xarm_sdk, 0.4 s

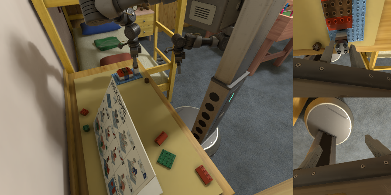R 231 16 21, -11 -14 -98, 67 -74 3, 110. L 377 307 110, 0 0 -100, 83 -55 0, 38. Base. Camera -339 788 665, 54 -43 -72, -64 -77 -1
right.set_servo_cartesian([230.8, 15.9, 20.7, 178.5, 10.3, 42.0])
right.set_gripper_position(850)
left.set_servo_cartesian([376.7, 307.0, 109.7, -179.8, 0.1, 56.6])
left.set_gripper_position(296)
base.move(0.0, 0.0, 0.0)

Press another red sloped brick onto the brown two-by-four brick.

right.set_servo_cartesian([230.5, 16.0, 20.6, 178.5, 10.3, 42.1])
left.set_servo_cartesian([365.4, 312.4, 135.2, -179.9, -0.1, 56.8])
left.set_gripper_position(496)
